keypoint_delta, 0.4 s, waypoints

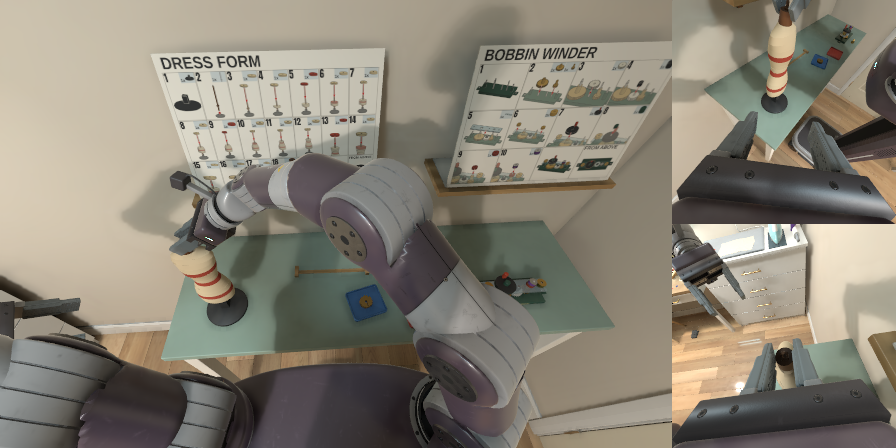R -313 476 342, -80 60 -7, -9 0 100, 26. L -481 524 193, 65 61 45, 57 0 -82, 71. Base. Camera 801, 0 77 63, 100 0 0

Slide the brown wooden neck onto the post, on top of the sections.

R500500500501500481498500518 L500500500
